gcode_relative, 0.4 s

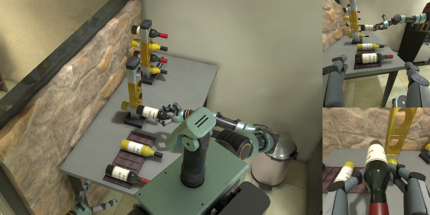R 571 -375 167, 85 36 -38, 42 -90 9, 42, tips 0 -29 144, 12 33 146, -12 27 146. L 443 106 134, 19 -96 -19, -98 -20 1, 126, tips 0 75 145, 12 -74 147, -12 -74 147. Base. Camera -246 413 1327, 51 -50 -70, -70 -72 0

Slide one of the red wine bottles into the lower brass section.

T1 G91 G1 X3.7 Y-7.4 Z0.5 A0.1 B-0.2 C0.2 S26.8
T2 G91 G1 X0.1 Y-0.4 Z0.0
